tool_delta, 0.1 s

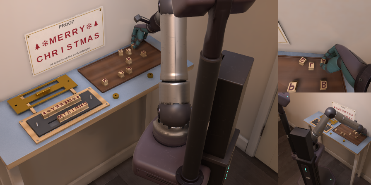R -6 986 1457, -35 93 -13, -33 0 94, 4, tips 15 33 124, 17 60 126, 7 44 69, -10 40 61, -21 40 55. Base. Camera 1013, 1 66 75, 100 -2 0

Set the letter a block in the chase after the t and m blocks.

R502500495500500500496t502515495i502484494m500500497r500500497l500500498 B500500500
